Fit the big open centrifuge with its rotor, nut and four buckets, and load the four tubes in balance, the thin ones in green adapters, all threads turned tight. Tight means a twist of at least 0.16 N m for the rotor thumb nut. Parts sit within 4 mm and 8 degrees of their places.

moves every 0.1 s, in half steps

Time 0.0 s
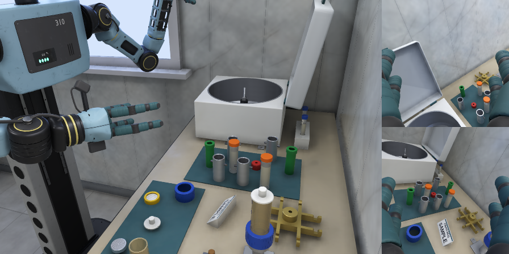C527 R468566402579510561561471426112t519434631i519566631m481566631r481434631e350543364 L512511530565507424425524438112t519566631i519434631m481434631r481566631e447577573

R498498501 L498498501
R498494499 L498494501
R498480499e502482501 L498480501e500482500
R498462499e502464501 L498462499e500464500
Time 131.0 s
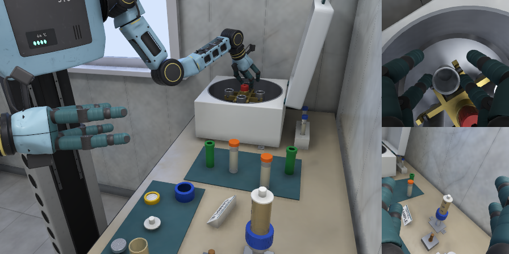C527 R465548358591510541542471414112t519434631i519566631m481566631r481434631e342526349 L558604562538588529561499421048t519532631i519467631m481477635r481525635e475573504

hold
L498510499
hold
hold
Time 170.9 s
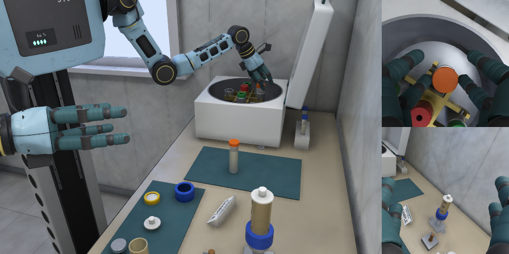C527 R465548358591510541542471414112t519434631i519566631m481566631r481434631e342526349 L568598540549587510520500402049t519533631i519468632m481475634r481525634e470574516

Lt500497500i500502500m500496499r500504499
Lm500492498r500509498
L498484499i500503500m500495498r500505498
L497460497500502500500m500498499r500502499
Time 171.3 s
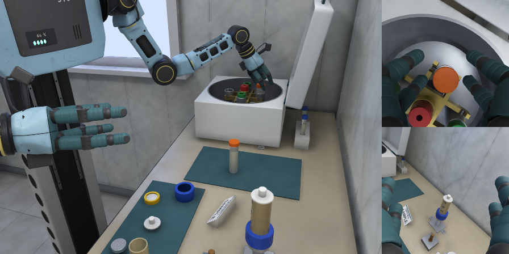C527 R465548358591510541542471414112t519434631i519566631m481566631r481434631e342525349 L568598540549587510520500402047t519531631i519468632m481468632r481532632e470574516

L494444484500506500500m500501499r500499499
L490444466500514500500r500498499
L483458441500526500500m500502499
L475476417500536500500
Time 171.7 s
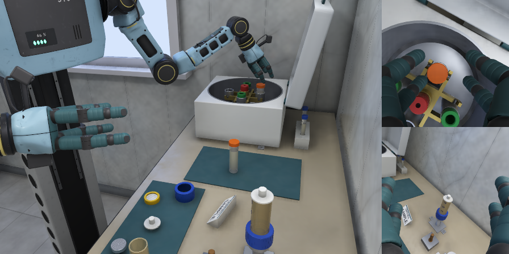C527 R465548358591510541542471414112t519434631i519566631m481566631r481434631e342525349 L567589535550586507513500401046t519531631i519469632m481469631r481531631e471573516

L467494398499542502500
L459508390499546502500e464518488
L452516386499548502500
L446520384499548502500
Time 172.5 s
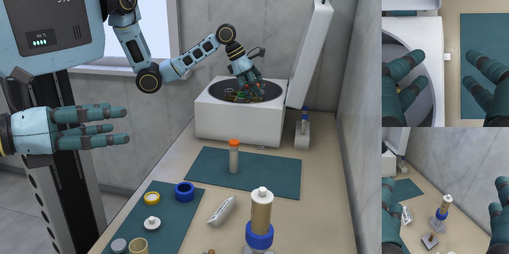C527 R465548358591510541542471414112t519434631i519566631m481566631r481434631e342526349 L551593497545587482462501408046t519531631i519469632m481470631r481531631e458579510

L425526387499546502500
L422526390499546502500e453506496
L421528394499544502500
L420526398499542504500
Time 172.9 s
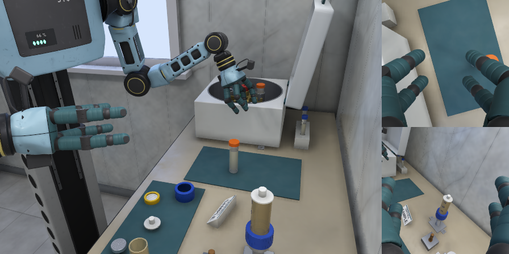C527 R465548357591510541542471414112t519434631i519566631m481566631r481434631e342526349 L538597478539588472439501421046t519531631i519469632m481470631r481531631e449581509

L425524408499538504500
L437520425499530502500
L454514446498522501500
L474508472
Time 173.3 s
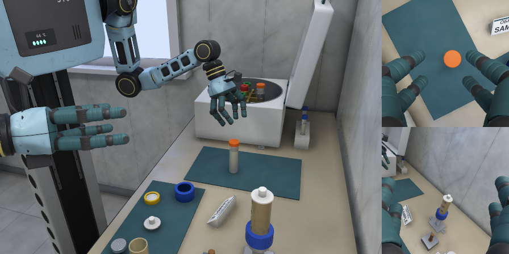C527 R465548357591510541542471414112t519434631i519566631m481566631r481434631e342526349 L528600465532588466426501433046t519531631i519469632m481470631r481531631e443581508

hold
L496502499
hold
hold
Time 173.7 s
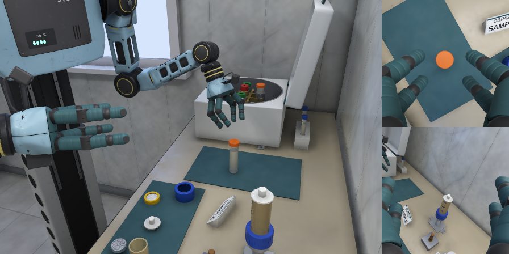C527 R465548357591510541542471414112t519434631i519566631m481566631r481434631e342526349 L526601462530588464424500435046t519531631i519469632m481470631r481531631e442581508

hold
hold
hold
L501500502
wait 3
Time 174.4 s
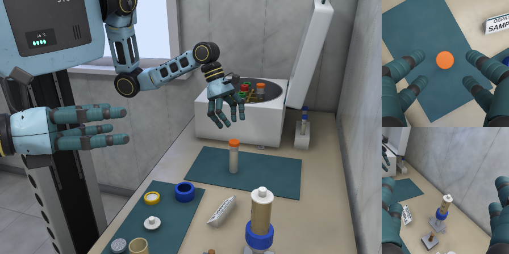C527 R465548357591510541542471414112t519434631i519566631m481566631r481434631e342526349 L526601463530588464424500435046t519531631i519469632m481470631r481531631e443581508

L508514492
L517528482
L523544475
L524552473
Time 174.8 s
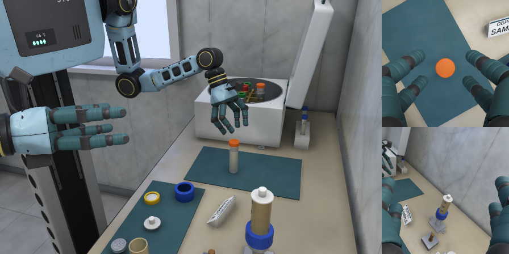C527 R465548357591510541542471414112t519434631i519566631m481566631r481434631e342526349 L528605460530588464424500435046t519531631i519469632m481470631r481531631e444581507

L518554480
L509548490
L501542498
L498534501
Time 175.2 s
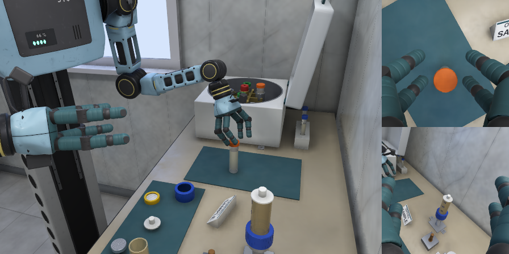C527 R465548357591510541542471414112t519434631i519566631m481566631r481434631e342525349 L531614457530588464424499435046t519531631i519469632m481470631r481531631e444581505

L499522502
hold
hold
hold
hold
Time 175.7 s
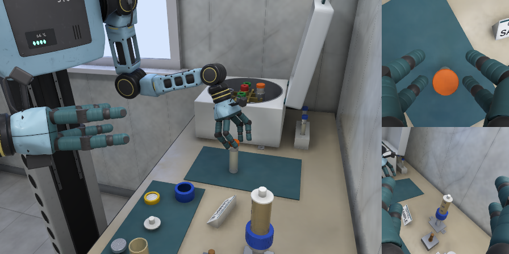C527 R465548357591510541542471414112t519434631i519566631m481566631r481434631e342526349 L531617457530588464424500435046t519531631i519469632m481470631r481531631e444581505

Lm500508501r500492501
Lm500506502r500494502
Lm500506502r500494502
Lm500507501r500493501
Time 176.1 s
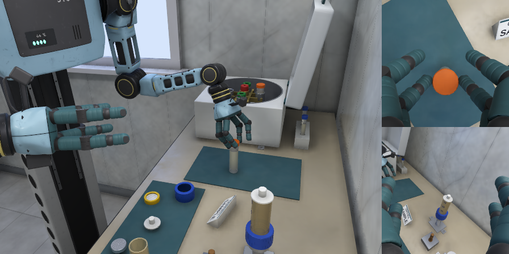C527 R465548357591510541542471414112t519434631i519566631m481566631r481434631e342526349 L531617457530588464424500435046t519531631i519469632m481475632r481525632e444581505

Lm500509500r500491500
Lm500510500r500490500
Lm500511499r500490499
Lm500511498r500489498
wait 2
L501474504
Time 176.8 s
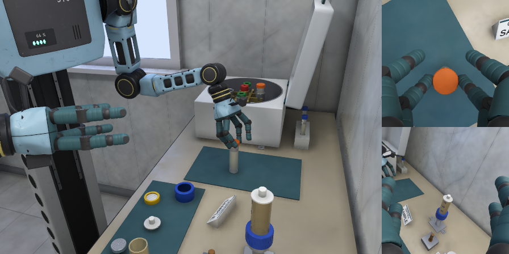C527 R465548357591510541542471414112t519434631i519566631m481566631r481434631e342526349 L531617457530588464424500435046t519531631i519469632m481478634r481523634e444581505

L503444511500498500500
L512416532500490500500
L518402557500482500500
L525400577500474500500
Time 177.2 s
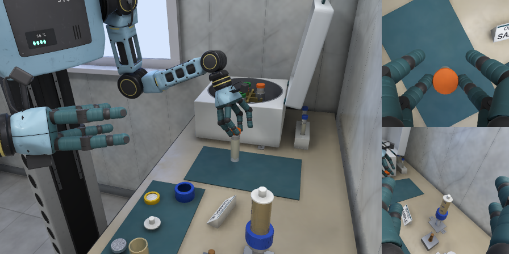C527 R465548357591510541542471414112t519434631i519566631m481566631r481434631e342526349 L532605461532588465427500432046t519531631i519469632m481478634r481523634e446581505

L530400591500470500500
L530402597502468501500
L527402600502468501500
L523402601502468501500e556488517
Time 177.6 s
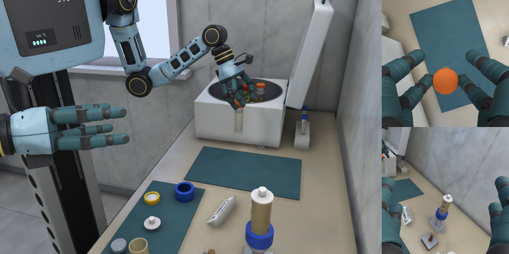C527 R465548358591510541542471414112t519434631i519566631m481566631r481434631e342526349 L537589477538588472440500420046t519531631i519469632m481478634r481523634e453580507

L518402602500466500500e559486520
L513404605500464500500
L510412610500462500500e554478539
L505434619500458500500e534478557
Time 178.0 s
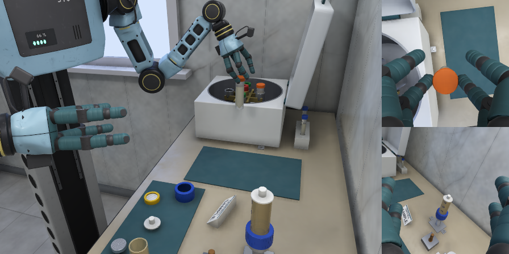C527 R465548358591510541542471414112t519434631i519566631m481566631r481434631e342526349 L540574492542588478454500411046t519531631i519469632m481478634r481523634e463578511

L499458628502456501500e510480571
L490480636502452501500e487484581
L484490638502452501500e465482592
L473498638500450500500e447478596
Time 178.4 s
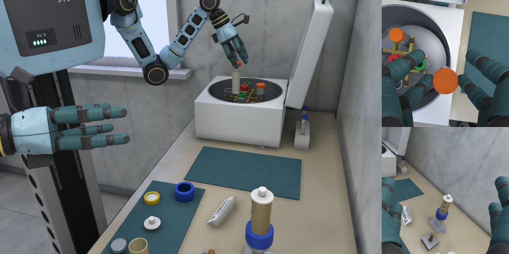C527 R465548358591510541542471414112t519434631i519566631m481566631r481434631e342526349 L540568517546588491482500402046t519531631i519469632m481478634r481523634e462575524

L466504636500450500500e432472592
L457514629502452501500e418470584
L453522620502454499500e412470572
L457530600502462499500e422480543
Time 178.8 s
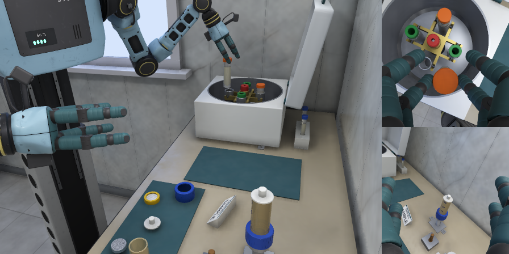C527 R465548358591510541542471414112t519434631i519566631m481566631r481434631e342525349 L534570539547588504510499401046t519531631i519469632m481478634r481523634e449570538

L465532576502472501500e440492517
L478524544502484501500
hold
hold
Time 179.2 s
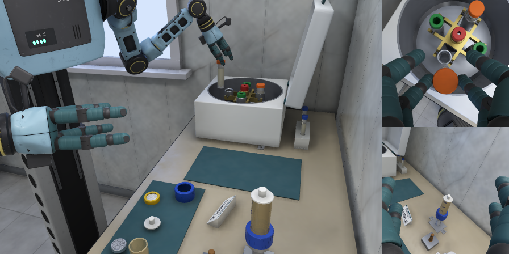C527 R465548358591510541542471414112t519434631i519566631m481566631r481434631e342525349 L529574549546588511523500403046t519531631i519469632m481478634r481523634e441569540

hold
hold
hold
hold
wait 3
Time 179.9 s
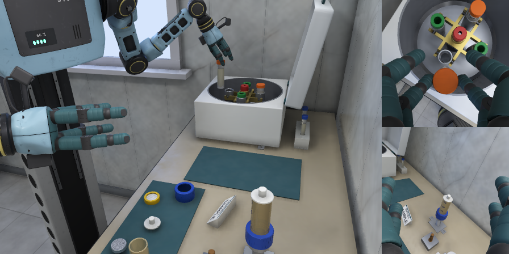C527 R465548358591510541542471414112t519434631i519566631m481566631r481434631e342525349 L529574549546588511523500403046t519531631i519469632m481478634r481523634e441569540

L513498506
L530496510498500499500
L546494512
L548496513
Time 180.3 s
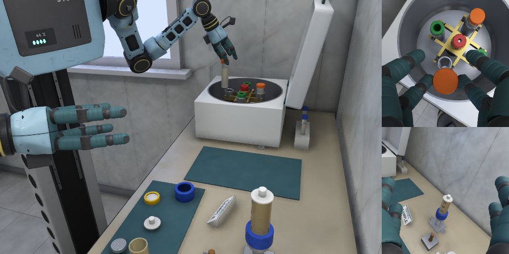C527 R465548358591510541542471414112t519434631i519566631m481566631r481434631e342525349 L535574550545588510523500403046t519531631i519469632m481478634r481523634e445568541

L535506509
L517516507
L501522502
L496524501
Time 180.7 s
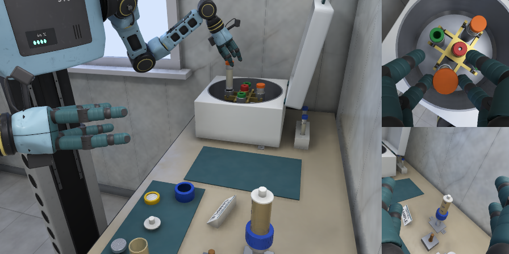C527 R465548358591510541542471414112t519434631i519566631m481566631r481434631e342525349 L538576551545588510523500403046t519531631i519469632m481478634r481523634e448568541

L496526501
L498532501
L499548502e477508492
L498566499e472510488
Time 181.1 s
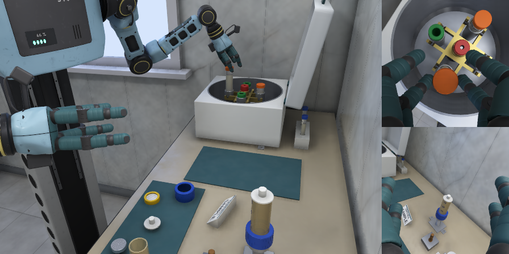C527 R465548358591510541542471414112t519434631i519566631m481566631r481434631e342525349 L538583551546588511523500403046t519531631i519469632m481478634r481523634e446569540

L498578499
L496578501
L496564501
L496546501
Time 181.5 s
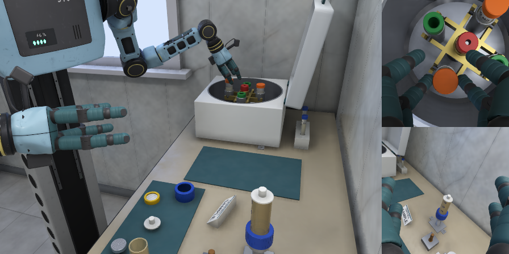C527 R465548358591510541542471414112t519434631i519566631m481566631r481434631e342526349 L538595551545588510523500403046t519531631i519469632m481478634r481523634e441571537

L498524501
hold
hold
L498500499
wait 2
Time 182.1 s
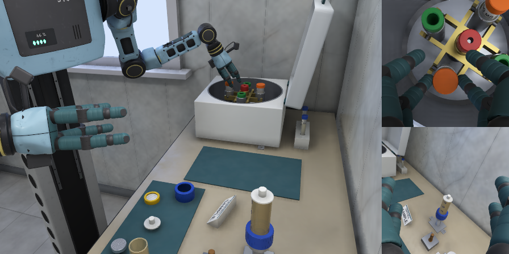C527 R465548358591510541542471414112t519434631i519566631m481566631r481434631e342526349 L538598551546588511523500403046t519531631i519469632m481478634r481523634e440572536

Lm500505499r500494499
Lm500501500r500501500
Lt500502500i500498500m500498500r500502500
Lt500505500i500495500m500496499r500504499
Lt500503500i500496500m500495499r500504499
Lt500499500i500501500
Lt500496500i500503500m500494499r500507499
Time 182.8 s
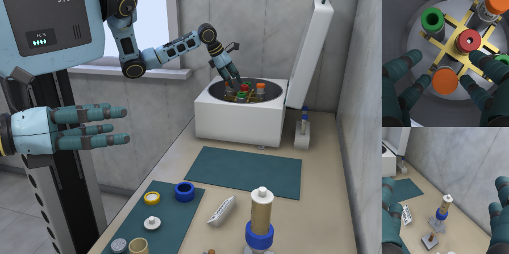C527 R465548358591510541542471414112t519434631i519566631m481566631r481434631e342526349 L538598551546588511523500403052t519534631i519465632m481473634r481528634e440572536

Li500504500m500493498r500507498
Rt500512500i500488500m500488500r500512500 L500484500m500496498r500504498
L501458496r500500499
Rt500511500i500489500m500489500r500511500 L507436481501504498500m500501499r500498499
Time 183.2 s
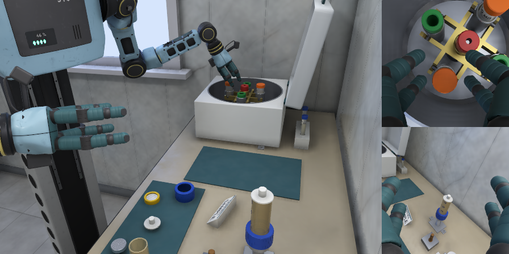C527 R465548358591510541542471414099t519443632i519558632m481558632r481442632e342526349 L538596551546588511523500403046t519531631i519469632m481468632r481533632e441571536

Rt500510499i500490499m500490499r500510499 L517426459501510498500e533490517
Rt500511500i500490500m500490500r500510500 L527430431501518496500e541490515
Rt500511500i500489500m500489500r500511500 L534438405502524494500m500501500e547492509
Rt500510500i500489500m500489500r500511500 L536448388500528494500e549494501
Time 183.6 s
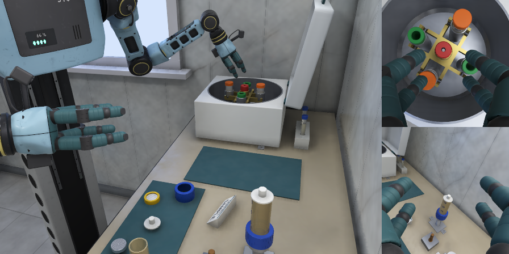C527 R465548358591510541542471414075t519455631i519547631m481547631r481453631e342526349 L542584541548587507515500401045t519531631i519469632m481469631r481531631e447570539

Rt500504500i500496500m500496500r500504500 L535450379500530494500
Rt500504500i500496500m500496500r500504500 L527452375500532494500
Rt500503500i500496500m500496500r500504500 L521452373500534492500
Rt500511498i500484498m500484498r500516498 L514452371498534491500
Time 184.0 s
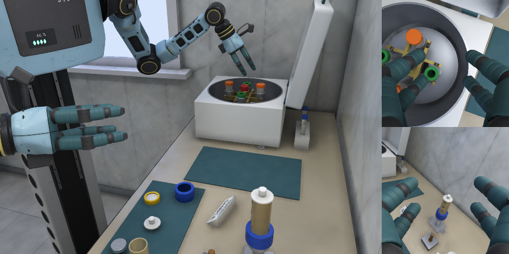C527 R465548358591510541542471414063t519461631i519540631m481540631r481460631e342525349 L548576519552585499497501400045t519531631i519469632m481469631r481531631e457569538

Rt500503500i500495500m500495500r500505500 L506452371496534493500
Rt500498500i500501500m500501500r500499500 L497450371496534493500e555490488
L491450371496534493500e555486488
L484452374498534493500
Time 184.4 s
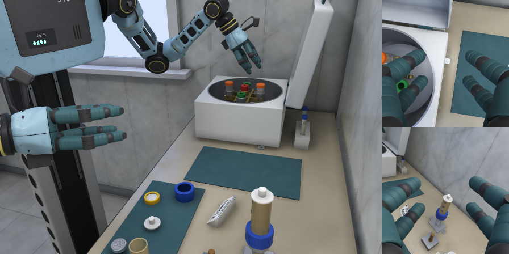C527 R465548358591510541542471414057t519463631i519536631m481536631r481464631e342526349 L549568497554583488478501402045t519531631i519469632m481469631r481531631e466567535

L476452373496534493500
L467452375496534493500
L461452376495534495500
L454452378495532495500
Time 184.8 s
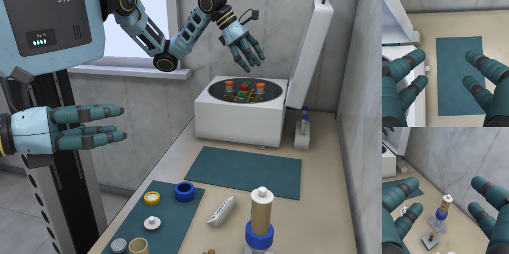C527 R465548358591510541542471414059t519462631i519538631m481538631r481462631e342525349 L544560475554581477460501408045t519531631i519469632m481469631r481531631e475565531

L449452381495532495500
L443452381493532494500e554480461
L436454383493532494500e560466470
L431454386493532494500e564454478
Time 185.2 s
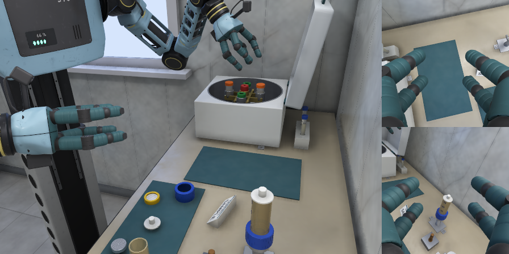C527 R465548358591510541542471414060t519462631i519538631m481538631r481462631e342525349 L535552455552578466444501417045t519531631i519469632m481469631r481531631e485562524

L426456391495530497500e565452468
L423458394495530497500e559454458
L420460398495530497500e552460444
L423464407493526496500e543468439
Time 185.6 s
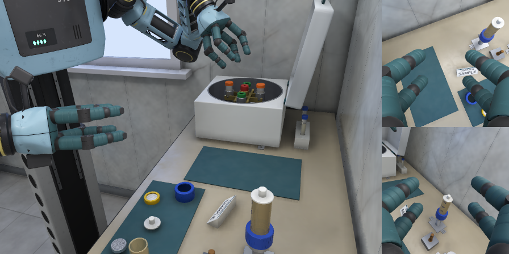C527 R465548358591510541542471414060t519462631i519538631m481538631r481462631e342525349 L524545439548576457433501426045t519531631i519469632m481469631r481531631e495553518

L433468424494522498500e535470447
L452476448496516499500e526476464
L472486472496510501500
hold
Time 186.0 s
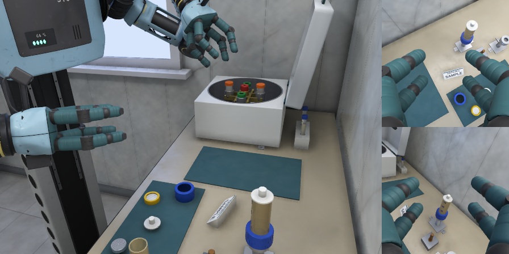C527 R465549357591510541542471414060t519462631i519538631m481538631r481462631e342525349 L514541426544575450424501435045t519531631i519469632m481469631r481531631e500549510

hold
hold
hold
hold
hold
